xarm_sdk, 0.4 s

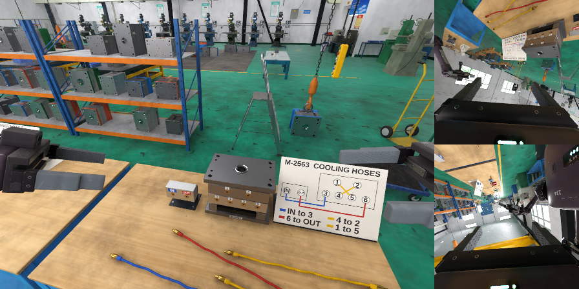R 374 -111 1436, -11 98 -14, -99 -9 14, 110. L 339 286 1396, 56 -71 -42, 68 69 -25, 110. Base. Head 16 32. Camera 143 22 1603, 82 23 -53, 27 -96 0
right.set_servo_cartesian([374.5, -111.0, 1436.5, 135.1, 78.7, -129.0])
right.set_gripper_position(850)
left.set_servo_cartesian([338.7, 286.5, 1396.4, -149.5, 60.7, 162.6])
left.set_gripper_position(850)
base.move(0.0, 0.0, 0.0)
head.move(15.6, 31.6)

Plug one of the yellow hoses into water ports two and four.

right.set_servo_cartesian([373.1, -110.4, 1437.1, 136.0, 78.7, -128.2])
left.set_servo_cartesian([337.3, 287.1, 1396.8, -149.4, 60.9, 162.6])
base.move(30.9, -28.2, 2.5)
